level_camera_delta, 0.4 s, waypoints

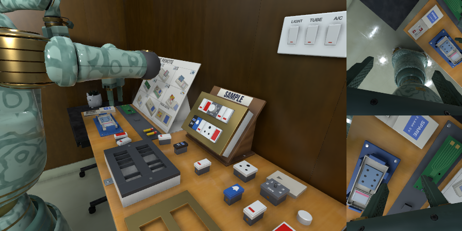R -271 270 832, 0 100 0, 30 0 95, 61. L -488 72 836, 0 100 0, 87 0 -50, 110. Base. Camera 350, 0 38 92, 100 0 0

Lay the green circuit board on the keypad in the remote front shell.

R520506545500553500500 L500500500 B500500500
